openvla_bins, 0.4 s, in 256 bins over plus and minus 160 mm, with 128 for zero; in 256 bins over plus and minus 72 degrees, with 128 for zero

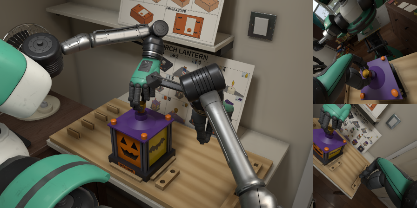R 109 77 723, 0 85 52, 42 -47 77, 0, tips 15 40 123, 24 48 125, 6 49 124, -10 42 61, -21 40 54. L -47 -2 942, 1 86 51, 37 -47 80, 26, tips 15 -25 124, 24 -66 125, 6 -67 125, -11 -43 56, -22 -42 51. Base. Camera 1556, 0 -86 -52

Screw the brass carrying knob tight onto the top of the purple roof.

128 128 128 128 128 128 0 128 128 128 128 128 128 128 128 128 128 128 128 128 128 128 128 129 129 129 74 97 95 128 132 128 127 124 128 128 125 128 128 130 133 128 130 132 128 128 128
